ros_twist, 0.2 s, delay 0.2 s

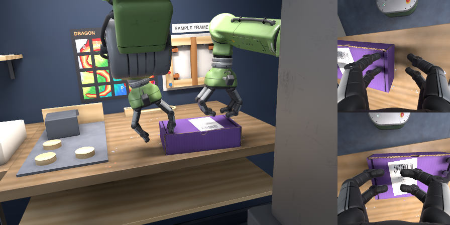R 492 -44 92, 1 9 -100, 4 100 9, 31, tips 18 -26 132, 18 21 127, -18 21 127, -18 -21 127. L 491 145 67, 0 -26 -97, 5 96 -26, 58, tips 19 37 147, 18 -37 147, -18 -38 146, -18 37 147. Base. Camera -234 226 320, 95 -16 -26, -18 -98 -6

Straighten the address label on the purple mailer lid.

right_twist: {linear: {x: 0.000, y: 0.000, z: -0.008}, angular: {x: 0.00, y: 0.00, z: 0.00}}
right_gripper: {position: 0.045}
right_thumb: {thumb_x: 0.000, thumb_y: 0.000, thumb_z: 0.000}
right_index: {index_x: 0.000, index_y: 0.000, index_z: 0.000}
right_middle: {middle_x: 0.000, middle_y: 0.000, middle_z: 0.000}
right_ring: {ring_x: 0.000, ring_y: 0.000, ring_z: 0.000}
left_twist: {linear: {x: 0.000, y: 0.000, z: 0.000}, angular: {x: 0.00, y: 0.00, z: 0.00}}
left_gripper: {position: 0.057}
left_thumb: {thumb_x: 0.000, thumb_y: 0.000, thumb_z: 0.000}
left_index: {index_x: 0.000, index_y: 0.000, index_z: 0.000}
left_middle: {middle_x: 0.000, middle_y: 0.000, middle_z: 0.000}
left_ring: {ring_x: 0.000, ring_y: 0.000, ring_z: 0.000}
cmd_vel: {linear: {x: 0.000, y: 0.000}, angular: {z: 0.00}}
